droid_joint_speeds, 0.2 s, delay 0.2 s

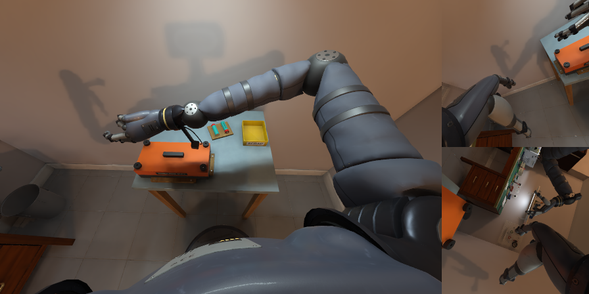R joints 94 20 -106 109 -23 -11 39, 489 176 236, 73 62 -30, -62 78 8, 96, tips 15 -12 123, 23 106 124, 6 106 125, -10 40 67, -21 39 60. L joints -36 65 77 133 87 -97 19, 322 436 276, 0 0 -100, -100 0 0, 96, tips 15 12 123, 23 -106 124, 6 -106 125, -10 -40 66, -21 -39 60. Torso joints 704. Base. Head -14 55. Camera 120 -17 565, 56 -14 -82, -24 -97 0

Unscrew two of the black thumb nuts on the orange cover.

[0.02, -0.05, 0.06, -0.01, 1.13, -1.06, 1.14, 0.00, 0.000, 0.000, 0.000, 0.000, 0.000, 0.000, 0.000, 0.000, 0.000, 0.000, 0.000, 0.000, 0.000, 0.000, 0.000, 0.00, 0.01, 0.01, 0.00, 0.01, -0.01, 0.01, 0.00, 0.000, 0.000, 0.000, 0.000, 0.000, 0.000, 0.000, 0.000, 0.000, 0.000, 0.000, 0.000, 0.000, 0.000, 0.000, -0.004, 0.000, 0.000, 0.00, 0.00, 0.00]
